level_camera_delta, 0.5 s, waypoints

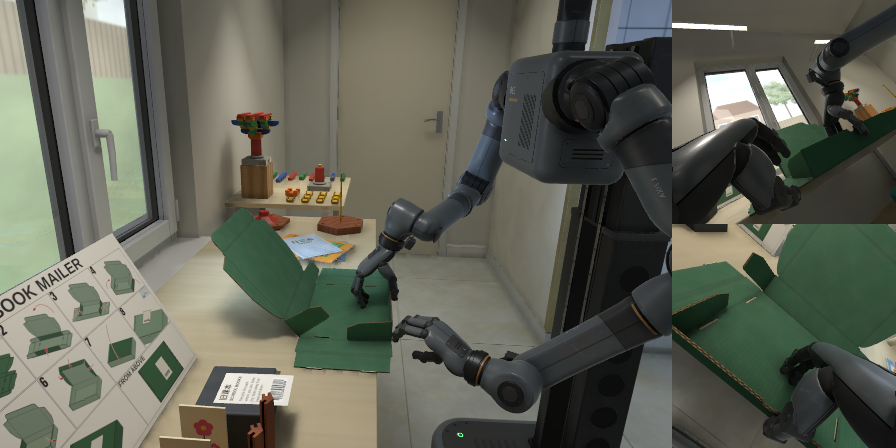R 115 514 1055, 24 97 -2, -97 24 3, 61, tips 17 8 124, 27 89 124, 6 82 124, -15 78 121. L 163 505 834, -60 51 61, 49 84 -22, 40, tips 17 -18 123, 26 -75 125, 6 -75 125, -15 -76 121. Base. Camera 1242, 0 29 96, 100 -1 0

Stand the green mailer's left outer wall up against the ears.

R508514501501499494485t500502500i499494501m500500500r500500500 L508513495492461511501t500500500i500500500m500500500r500500500 B500500500
